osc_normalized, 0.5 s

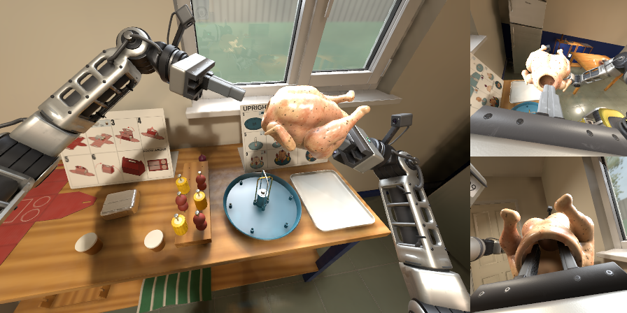R 446 -135 377, 8 91 40, 100 -9 0, 34. L 460 38 433, -8 -94 -32, -100 9 0, 0. Base. Head 6 41. Camera 124 9 556, 75 8 -66, 11 -99 0

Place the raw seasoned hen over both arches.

[0.000, 0.000, 0.000, 0.000, 0.000, 0.000, -0.05, -0.003, -0.266, -0.158, -0.095, 0.012, -0.023, 1.00, 0.000, 0.000, 0.000, 0.000, 0.000]
